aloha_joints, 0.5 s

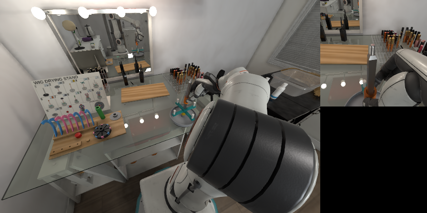R joints 55 -11 119 31 69 -62, 459 -224 196, 21 46 -86, 91 -41 0, 11, tips 22 44 176, 23 89 178, 10 64 89, -14 61 79, -31 60 72. Torso joints 317. Base. Camera 18 127 632, 68 -25 -69, -34 -94 0
[0.955, -0.184, 2.085, 0.545, 1.207, -1.079, 0.08, 0.022, 0.044, 0.176, 0.023, 0.089, 0.178, 0.010, 0.064, 0.089, -0.014, 0.061, 0.079, -0.031, 0.060, 0.072, 0.317, 0.000, 0.000, 0.000]

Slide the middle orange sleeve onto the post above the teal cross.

[0.952, -0.142, 2.174, 0.648, 1.100, -1.168, 0.00, 0.026, 0.075, 0.165, 0.027, 0.059, 0.167, 0.010, 0.064, 0.089, -0.014, 0.061, 0.079, -0.031, 0.060, 0.072, 0.317, 0.000, 0.000, 0.000]
